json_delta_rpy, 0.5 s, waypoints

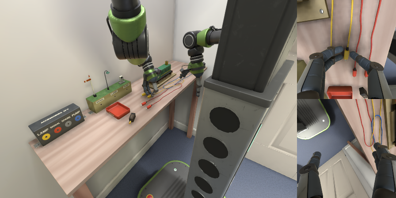R 178 -244 84, 28 -17 -94, 89 -32 32, 126, tips 0 -75 146, 12 74 147, -12 74 147. L 344 -101 23, 1 2 -100, -100 8 -1, 15, tips 0 16 144, 12 -16 145, -12 -16 145. Base. Camera -183 396 464, 62 -56 -55, -69 -72 -5

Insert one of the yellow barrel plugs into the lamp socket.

{"right": {"position": {"x": -0.3, "y": 0.3, "z": 0.1}, "rotation": {"roll": -0.1, "pitch": -0.1, "yaw": 0.0}, "index": {"index_x": 0.0, "index_y": -0.1, "index_z": 0.0}, "middle": {"middle_x": 0.0, "middle_y": -0.1, "middle_z": 0.0}}, "left": {"position": {"x": -0.4, "y": 0.8, "z": -8.0}, "rotation": {"roll": 1.0, "pitch": 0.4, "yaw": 0.0}, "grip": 0.11, "thumb": {"thumb_x": 0.0, "thumb_y": -0.2, "thumb_z": 2.0}, "index": {"index_x": 0.0, "index_y": 2.4, "index_z": 1.2}, "middle": {"middle_x": 0.0, "middle_y": 2.7, "middle_z": 1.1}}, "base": {"forward": 0.0, "left": 0.1, "turn_left": 0.0}}
